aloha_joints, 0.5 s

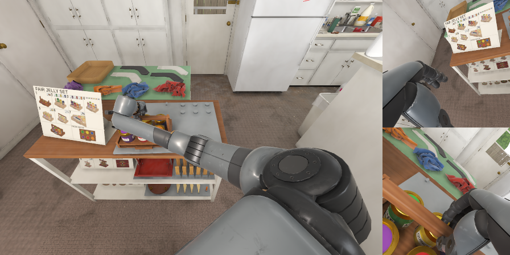R joints 49 10 -31 57 -8 -76 69, 752 -153 163, 9 -8 -99, 83 -54 12, 16, tips 16 32 122, 25 64 125, 6 64 125, -14 42 56. L joints -2 65 44 133 77 -104 25, 415 421 445, 0 0 -100, -100 0 0, 96, tips 17 13 122, 29 -106 123, 6 -107 125, -18 -107 121. Torso joints 735. Base. Head -35 46. Camera 117 -47 690, 57 -39 -72, -57 -82 0
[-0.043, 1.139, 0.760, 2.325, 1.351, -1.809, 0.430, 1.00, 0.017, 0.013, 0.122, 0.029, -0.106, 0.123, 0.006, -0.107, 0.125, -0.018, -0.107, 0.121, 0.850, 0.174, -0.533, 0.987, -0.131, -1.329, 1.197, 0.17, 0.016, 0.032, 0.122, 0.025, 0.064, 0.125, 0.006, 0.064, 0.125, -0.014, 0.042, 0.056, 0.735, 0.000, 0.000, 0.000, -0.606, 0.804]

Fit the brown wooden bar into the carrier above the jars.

[-0.041, 1.142, 0.757, 2.321, 1.350, -1.807, 0.430, 1.00, 0.017, 0.013, 0.122, 0.029, -0.106, 0.123, 0.006, -0.107, 0.125, -0.018, -0.107, 0.121, 0.902, 0.153, -0.482, 0.889, -0.020, -1.328, 1.131, 0.01, 0.020, 0.055, 0.113, 0.024, 0.049, 0.119, 0.006, 0.051, 0.119, -0.014, 0.043, 0.056, 0.735, 0.000, 0.000, 0.001, -0.605, 0.803]
